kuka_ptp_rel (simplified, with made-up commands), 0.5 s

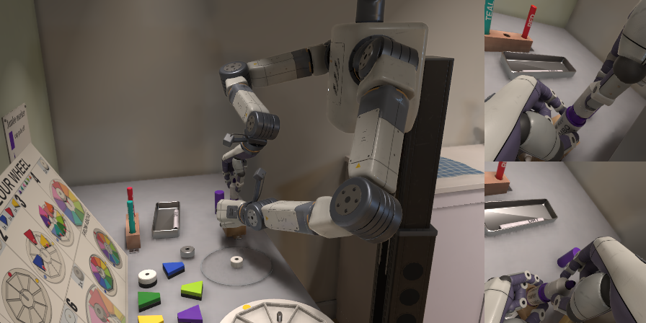R joints 78 3 -109 106 59 -109 157, 408 4 147, 0 0 -100, 64 -77 0, 11, tips 15 29 124, 15 65 125, 6 45 63, -10 43 56, -22 42 51. L joints 20 45 -69 103 39 -1 71, 406 9 76, -13 -89 -44, -99 15 0, 12, tips 15 -30 123, 15 -68 125, 7 -45 63, -11 -43 56, -22 -42 51. Torso joints 888. Camera 386 1118 568, 0 -95 -30, -100 0 0

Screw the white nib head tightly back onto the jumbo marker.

R: PTP_REL {A1 1.08, A2 0.10, A3 -1.20, A4 1.00, A5 -0.50, A6 1.58, A7 -1.33}
R: GRIP(15.1)
R: SET_thumb({thumb_x -0.7, thumb_y -11.5, thumb_z 2.3})
R: SET_index({index_x -1.2, index_y 10.7, index_z 2.2})
L: PTP_REL {A1 0.01, A2 -0.01, A3 -0.04, A4 -0.06, A5 0.00, A6 0.06, A7 -0.01}
L: GRIP(0.0)
